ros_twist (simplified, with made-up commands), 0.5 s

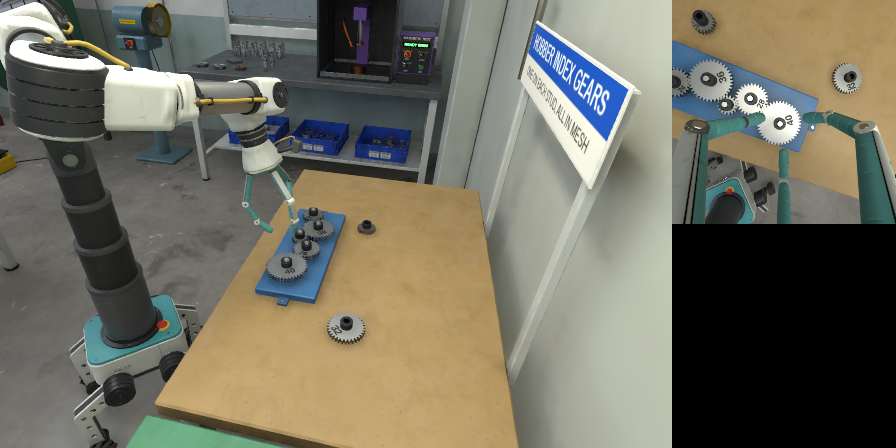R 395 -454 164, 20 -19 -96, -78 -63 -4, 60, tips 0 -36 200, 31 18 200, -31 18 200. Base. Camera 80 -1185 694, 44 71 -56, 86 -51 3

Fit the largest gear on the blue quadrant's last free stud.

twist: {linear: {x: 0.000, y: 0.002, z: 0.040}, angular: {x: -0.04, y: -0.11, z: 0.01}}
gripper: {position: 0.060}
thumb: {thumb_x: 0.000, thumb_y: 0.000, thumb_z: 0.000}
index: {index_x: 0.000, index_y: 0.000, index_z: 0.000}
middle: {middle_x: 0.000, middle_y: 0.000, middle_z: 0.000}
cmd_vel: {linear: {x: 0.000, y: 0.000}, angular: {z: 0.000}}
